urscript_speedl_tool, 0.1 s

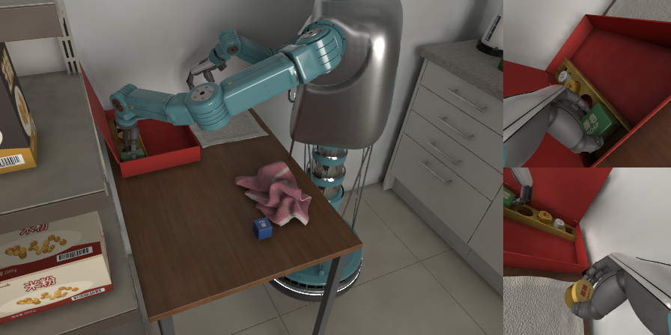R -157 710 1303, 1 100 0, -97 1 25, 41, tips 14 17 124, 21 73 125, 4 73 125. L -352 775 1006, 0 95 -30, 39 -28 -88, 45, tips 15 -16 124, 21 -75 126, 4 -76 126. Base. Camera 827, 3 63 77, 100 -4 0

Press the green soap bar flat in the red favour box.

speedl(in_tool([0.000, 0.000, 0.000, 0.00, 0.00, 0.00]), a=5) # right
rq_move(185) # right
set_thumb([0.000, 0.000, 0.000]) # right
set_index([0.000, 0.000, 0.000]) # right
set_middle([0.000, 0.000, 0.000]) # right
speedl(in_tool([0.000, -0.010, 0.006, 0.10, 0.00, 0.00]), a=5) # left
rq_move(175) # left
set_thumb([0.000, 0.000, 0.000]) # left
set_index([0.000, 0.000, 0.000]) # left
set_middle([0.000, 0.000, 0.000]) # left
set_base([0.000, 0.000, 0.00])
